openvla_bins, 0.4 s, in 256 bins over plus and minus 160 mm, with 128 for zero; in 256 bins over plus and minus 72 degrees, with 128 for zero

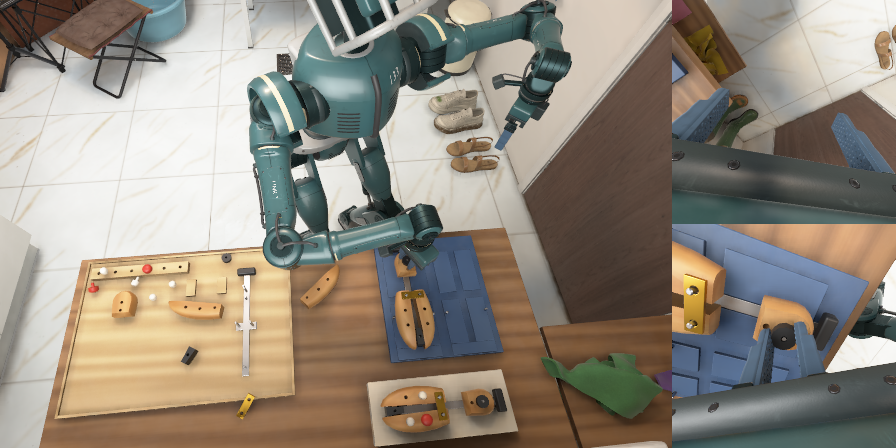R 184 93 997, -2 46 89, -60 -72 36, 23. L 456 -245 1012, -2 46 89, 59 -71 38, 110. Base. Camera 1756, 2 -46 -89

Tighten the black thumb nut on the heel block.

128 128 128 128 130 132 31 128 128 128 128 128 128 255 128 128 128
